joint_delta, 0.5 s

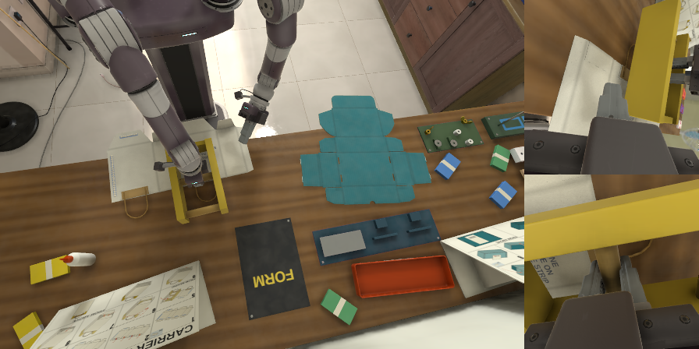R joints -21 63 25 57 -1 34 -68, 515 -12 68, 1 -1 -100, 100 0 1, 23. L joints 25 39 73 75 -62 -58 54, 415 172 85, 62 -54 -57, 6 -69 72, 0. Torso joints 830. Base. Camera 808 68 907, -29 15 -94, 26 96 8

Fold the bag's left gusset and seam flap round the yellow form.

R505515490485504513492490 L491508494492505505508500 B432523502
